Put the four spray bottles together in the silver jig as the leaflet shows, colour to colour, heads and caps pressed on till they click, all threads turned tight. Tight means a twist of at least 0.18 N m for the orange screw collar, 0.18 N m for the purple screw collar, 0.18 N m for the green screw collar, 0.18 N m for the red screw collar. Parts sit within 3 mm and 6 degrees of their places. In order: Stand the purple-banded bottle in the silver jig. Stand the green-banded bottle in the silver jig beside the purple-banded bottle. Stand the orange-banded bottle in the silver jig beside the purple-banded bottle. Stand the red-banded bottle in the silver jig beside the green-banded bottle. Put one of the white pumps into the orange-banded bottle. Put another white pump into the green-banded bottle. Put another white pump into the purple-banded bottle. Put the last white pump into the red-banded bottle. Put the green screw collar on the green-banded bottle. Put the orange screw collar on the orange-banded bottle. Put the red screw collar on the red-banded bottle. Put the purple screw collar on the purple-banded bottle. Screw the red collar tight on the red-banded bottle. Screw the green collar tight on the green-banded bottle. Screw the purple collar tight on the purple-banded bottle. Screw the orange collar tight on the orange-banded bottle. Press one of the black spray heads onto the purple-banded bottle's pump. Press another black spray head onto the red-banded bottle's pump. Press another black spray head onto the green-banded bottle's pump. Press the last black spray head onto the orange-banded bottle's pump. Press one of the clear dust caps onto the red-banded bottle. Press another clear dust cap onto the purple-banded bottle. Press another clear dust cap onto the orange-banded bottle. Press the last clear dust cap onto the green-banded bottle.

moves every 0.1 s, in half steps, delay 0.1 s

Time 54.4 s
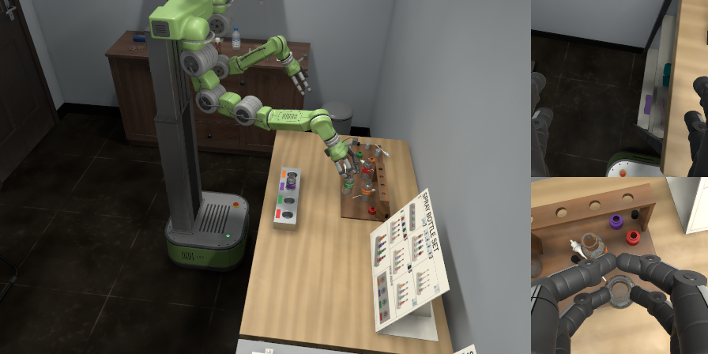C540 R589769581558579481470500405000t518491643i518505642m482516646r482484646e484732629 L554763743559581502502500400126t518574647i518426647m482426647r482574647e448745752

R409432488502454501500t500494502i500508503m500498499r500502499
R402448487502450501500t500496501i500505502m500495498r500504498
R398466486502448501500t500502499i500498499m500490496r500510496
R395490484502446501500t500506498i500492497m500487495r500513495
R394516486501446503500t500505498i500493497
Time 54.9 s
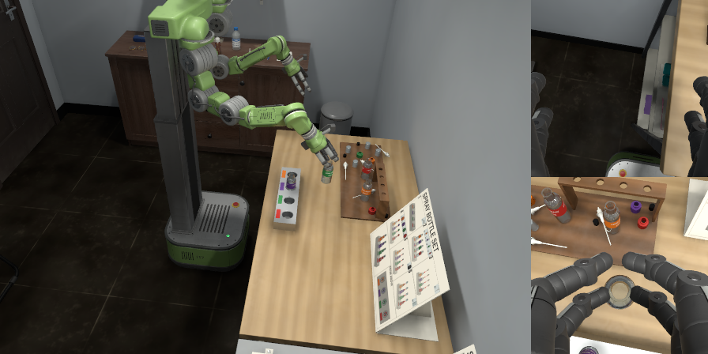C540 R561753579561579510516500401003t518489644i518508643m482516646r482484645e469728622 L554763743559581502502500400126t518574647i518426647m482426647r482574647e448746752

R398538486501448503500t500502499
R406552489502450501500i500498499r500512496
R418564492503456502500t500495502i500507503m500497499r500503500
R431562493502464501500t500494502i500508503m500498499r500502500
R449548495502474501500t500497502i500505502m500495499r500505499
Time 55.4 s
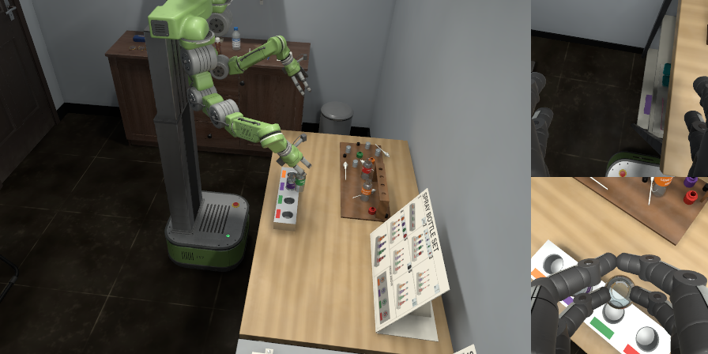C540 R537766576550579535557500418003t518489644i518508643m482516646r482483646e462730616 L554763743559581502502500400126t518574647i518426647m482426647r482574647e448746752

R468528499501484503500t500503499i500496498m500489497r500511496
R485512502t500506497i500492496m500487495r500513494
R493502503t500505498r500513495
hold
Ri500498500
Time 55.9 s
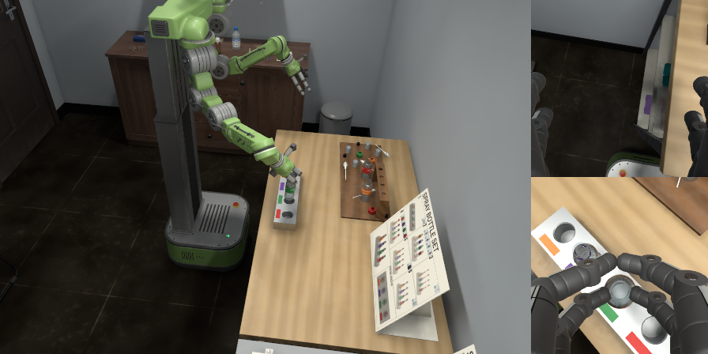C540 R531771575546579540565501424000t518491643i518505642m482516646r482484645e461730615 L554763743559581502502500400126t518574647i518426647m482426647r482574647e448746752

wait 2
Ri500498499
Rt500498501i500503501m500493498r500507498
Rt500494502i500508503m500498500r500502500
Rt500495501i500506502m500497499r500503499
Rt500501499i500499499m500491496r500509496
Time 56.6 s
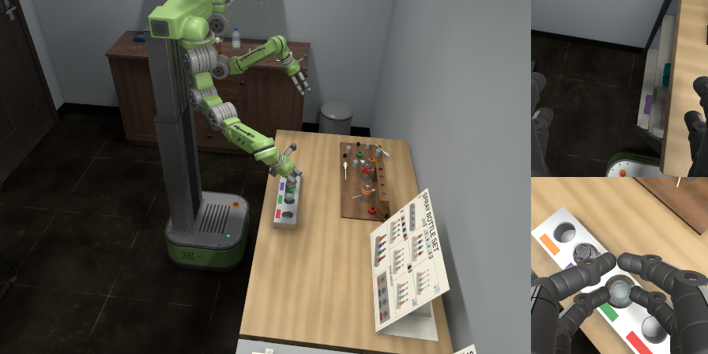C540 R531771575546579540565501424003t518489645i518508643m482516646r482483646e461730615 L554763743559581502502500400126t518574647i518426647m482426647r482574647e448746752

Rt500506498i500492497m500487495r500513495
hold
Rt500503499
Ri500498499
Rt500497501i500504501m500494498r500506498
Rt500494502i500508503m500498500r500502500
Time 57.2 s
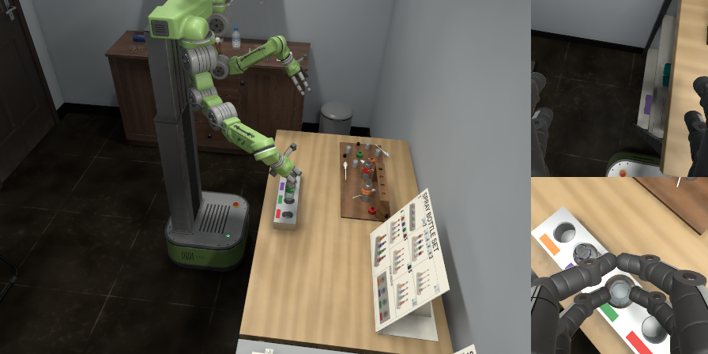C540 R531771575546579540565501424000t518491644i518505642m482516646r482484645e461730615 L554763743559581502502500400126t518574647i518426647m482426647r482574647e448746752

Rt500497501i500504501m500495498r500505498
Rt500503499i500496499m500489496r500511496
Rt500506498i500492497m500487495r500513495
Rt500504498
Ri500497498
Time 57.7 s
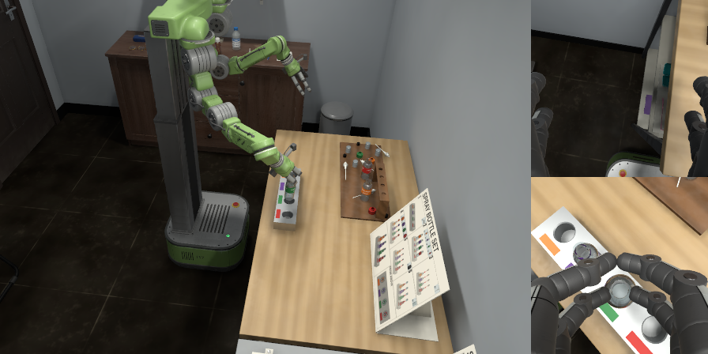C540 R531771575546579540565501424000t518491644i518505642m482516646r482484646e461730615 L554763743559581502502500400126t518574647i518426647m482426647r482574647e448746752

Ri500499500m500489496r500511496
Rt500494502i500508503m500498499r500502499
hold
Rt500498501i500504501m500494498r500505498
Rt500505499i500494498m500488496r500511496
Rt500506498i500492496m500487495r500513495
Ri500493497
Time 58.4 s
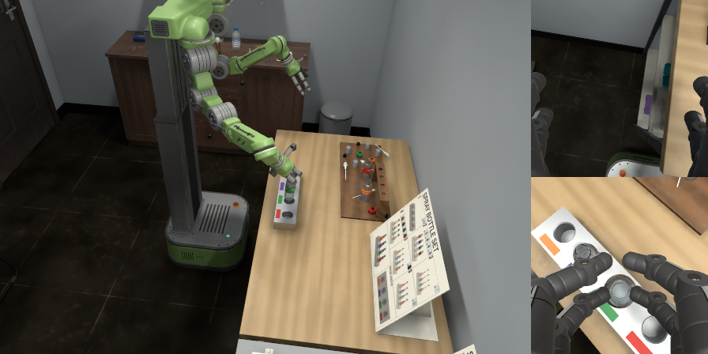C540 R531771575546579540565501424002t518490644i518508643m482516646r482484645e461730615 L554763743559581502502500400126t518574647i518426647m482426647r482574647e448746752

hold
Ri500498499
Rt500498500i500502501m500492497r500508497
R499500502t500494502i500508503m500498499r500502499
R499508502496500502500t500496502i500506503m500497499r500504499
R499518502492500505500t500501500i500499500m500491497r500510497
R498528503t500506498i500493497m500487495r500513495
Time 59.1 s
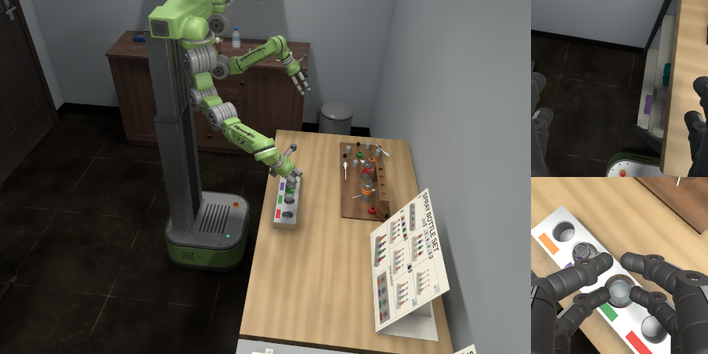C540 R531773575545581539565501424008t518487645i518510644m482516646r482484646e461731616 L554763743559581502502500400126t518574647i518426647m482426647r482574647e448746752

R498532503499500502500e502522501
R497530501e500522500 Le500496500
R497526501
R497520501
R498516503r500511496
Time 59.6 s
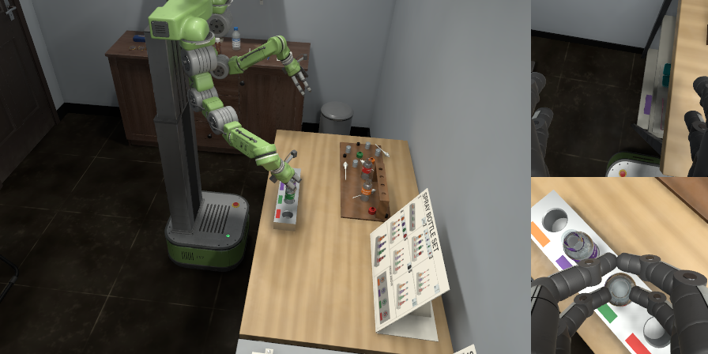C540 R531781575544582538565501424000t518491643i518505642m482516645r482485645e461736616 L554763743559581502502500400126t518574647i518426647m482426647r482574647e448745752

R498508503t500497500i500503501m500492497r500507497
Rt500490502i500512503m500501500r500498500
Rt500485503i500519504m500508501r500491501
Rt500487502i500517503m500510501r500490501
Rt500492501i500511502
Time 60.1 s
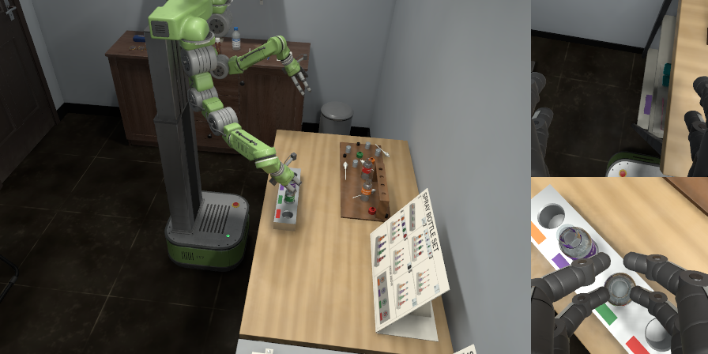C540 R531783575544582538565501424023t518479646i518518645m482520646r482480646e461737616 L554763743559581502502500400126t518574647i518426647m482426647r482574647e448745752

Rr500496501
Rm500501500
hold
Rr500501500
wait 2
R499484502
R502470504
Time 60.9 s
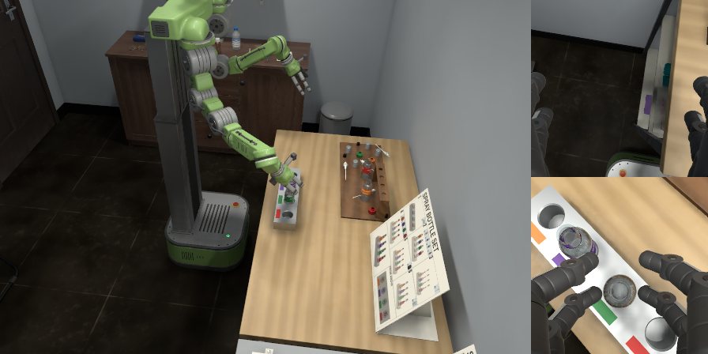C540 R531782575544582538565501424035t518474646i518525647m482526646r482474647e461736616 L554763743559581502502500400126t518574647i518426647m482426647r482574647e448745752

R520462505499508497500
R544460508500518496500t500499500i500501500m500501500r500499500
R573466515501530494500
R597474518501540491500
R606480519501544491500
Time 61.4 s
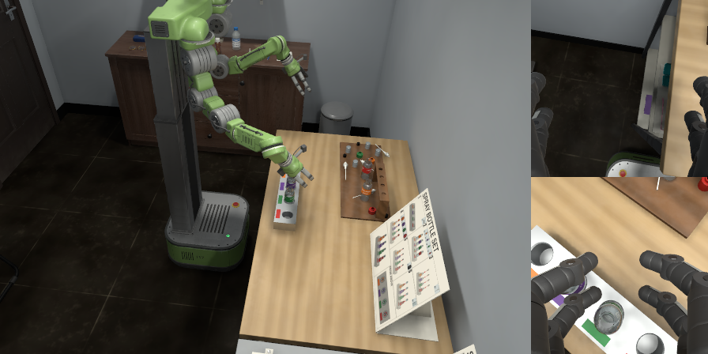C540 R547773577554579528548499412037t518473646i518526647m482526647r482474647e465735619 L554763743559581502502500400126t518574647i518426647m482426647r482574647e448745752

R606484519501544491500
R606488519500544488500
R608492520500544488500
R608496520500544488500
R608500520497546489500
